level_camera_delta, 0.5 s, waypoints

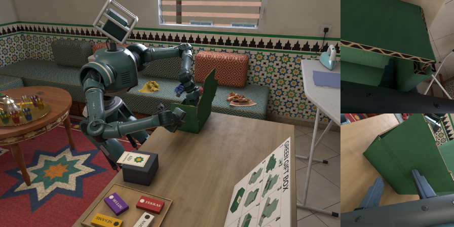R 44 644 1129, 34 51 79, 52 -80 29, 57. L 167 701 1374, 45 87 -19, 39 0 92, 13. Base. Camera 725, -1 47 88, 100 2 0

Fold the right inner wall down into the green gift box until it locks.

R514495521468489499501 L501510501500499498500 B500500500
